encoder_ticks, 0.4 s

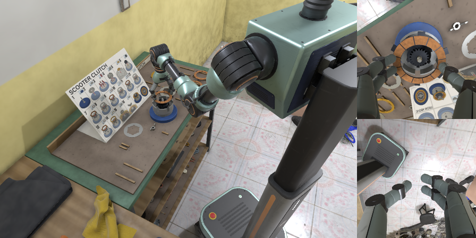R joints -21 20 136 19 -112 66, 286 -277 158, 1 0 -100, 64 -77 1, 16, tips 0 -17 146, 12 16 147, -12 16 147. L joints 28 -7 77 -6 -105 -88, 563 185 143, 0 -1 -100, 0 100 -1, 75, tips 0 49 145, 12 -43 147, -12 -43 147. Torso joints 891. Base. Camera -291 648 940, 59 -38 -71, -55 -83 -1
1805,2272,3599,2270,772,2794,16,0,-17,146,12,16,147,-12,16,147,2372,1970,2919,1982,854,1044,75,0,49,145,12,-43,147,-12,-43,147,891,0,0,2048

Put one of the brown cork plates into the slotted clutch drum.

1805,2273,3599,2270,773,2795,16,0,-17,146,12,16,146,-12,15,147,2370,1972,2922,1984,853,1043,60,0,35,145,12,-33,146,-12,-33,146,891,0,0,2048
